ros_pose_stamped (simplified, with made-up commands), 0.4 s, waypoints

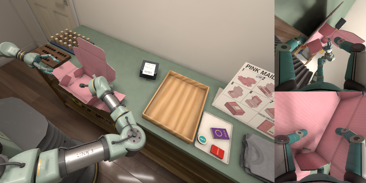R 544 -78 38, 43 49 -76, 88 -4 47, 93, tips 0 -48 145, 47 27 147, -52 33 146. L 473 225 85, 37 -82 -44, 90 19 39, 87, tips 0 50 147, 45 -27 147, -44 -26 147. Base. Camera 198 -498 680, 54 25 -80, 50 -87 7
right_pose: {position: {x: 0.5440, y: -0.0775, z: 0.0383}, orientation: {x: -0.632, y: -0.694, z: -0.346, w: 0.008}}
right_gripper: {position: 0.0927}
right_thumb: {thumb_x: 0.0000, thumb_y: -0.0475, thumb_z: 0.1449}
right_index: {index_x: 0.0467, index_y: 0.0270, index_z: 0.1467}
right_middle: {middle_x: -0.0519, middle_y: 0.0333, middle_z: 0.1463}
left_pose: {position: {x: 0.4731, y: 0.2251, z: 0.0851}, orientation: {x: 0.609, y: 0.592, z: -0.181, w: 0.496}}
left_gripper: {position: 0.0866}
left_thumb: {thumb_x: 0.0000, thumb_y: 0.0504, thumb_z: 0.1467}
left_index: {index_x: 0.0452, index_y: -0.0267, index_z: 0.1466}
left_middle: {middle_x: -0.0440, middle_y: -0.0257, middle_z: 0.1467}
base: {forward: 0.0000, left: 0.0000, turn_left: 0.000}

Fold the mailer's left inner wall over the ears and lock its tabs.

right_pose: {position: {x: 0.5456, y: -0.0756, z: 0.0267}, orientation: {x: -0.633, y: -0.690, z: -0.351, w: 0.002}}
right_gripper: {position: 0.0959}
right_thumb: {thumb_x: 0.0000, thumb_y: -0.0563, thumb_z: 0.1464}
right_index: {index_x: 0.0470, index_y: 0.0267, index_z: 0.1467}
right_middle: {middle_x: -0.0498, middle_y: 0.0282, middle_z: 0.1469}
left_pose: {position: {x: 0.5014, y: 0.1956, z: 0.1424}, orientation: {x: 0.367, y: 0.770, z: -0.330, w: 0.406}}
left_gripper: {position: 0.0848}
left_thumb: {thumb_x: 0.0000, thumb_y: 0.0511, thumb_z: 0.1469}
left_index: {index_x: 0.0432, index_y: -0.0247, index_z: 0.1466}
left_middle: {middle_x: -0.0444, middle_y: -0.0256, middle_z: 0.1470}
base: {forward: 0.0000, left: 0.0001, turn_left: 0.000}
